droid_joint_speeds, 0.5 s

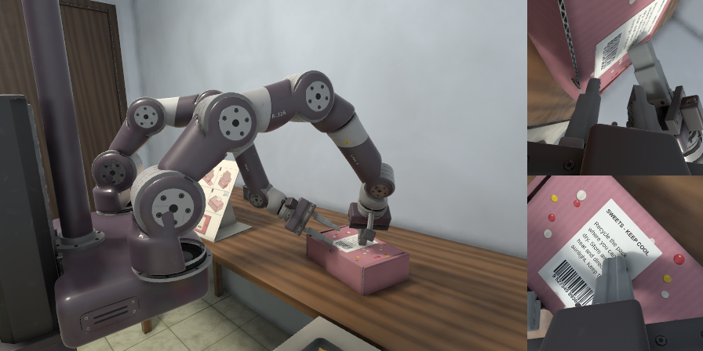R joints 10 42 22 76 51 36 -97, 587 -176 92, 31 41 -86, 73 -68 -6, 0. L joints -26 34 37 89 145 47 -54, 513 -133 112, 53 -72 -45, 57 -10 82, 30. Torso joints 688. Base. Camera -90 -676 446, 56 80 -20, 81 -58 -3

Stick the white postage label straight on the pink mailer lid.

[-0.04, 0.02, -0.03, -0.13, -0.13, 0.07, 0.20, 1.00, 0.21, -0.35, 0.02, 0.43, -0.19, 0.12, -0.02, 0.48, 0.008, 0.000, 0.000, 0.000]
